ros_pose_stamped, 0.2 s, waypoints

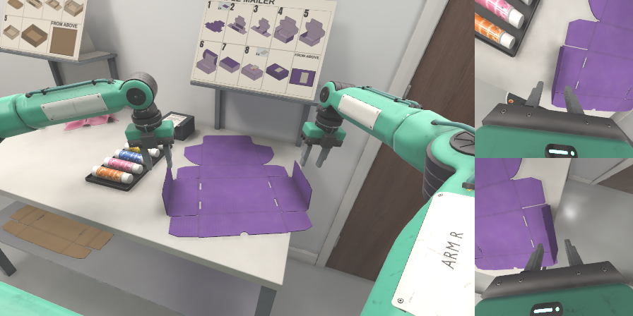R 757 -265 122, -4 10 -99, 40 -91 -10, 44. L 577 143 124, 4 -9 -99, 40 -91 10, 44. Base. Camera 108 -194 521, 81 20 -55, 28 -96 7
right_pose: {position: {x: 0.7572, y: -0.2651, z: 0.1218}, orientation: {x: -0.977, y: -0.204, z: 0.010, w: 0.052}}
right_gripper: {position: 0.0436}
left_pose: {position: {x: 0.5768, y: 0.1428, z: 0.1239}, orientation: {x: 0.978, y: 0.203, z: 0.012, w: 0.050}}
left_gripper: {position: 0.0436}
base: {forward: 0.0000, left: 0.0000, turn_left: 0.000}

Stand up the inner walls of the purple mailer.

right_pose: {position: {x: 0.7535, y: -0.2552, z: 0.1148}, orientation: {x: -0.979, y: -0.205, z: 0.000, w: 0.009}}
left_pose: {position: {x: 0.5805, y: 0.1346, z: 0.1140}, orientation: {x: 0.979, y: 0.203, z: 0.011, w: 0.031}}
base: {forward: 0.0000, left: 0.0001, turn_left: 0.001}
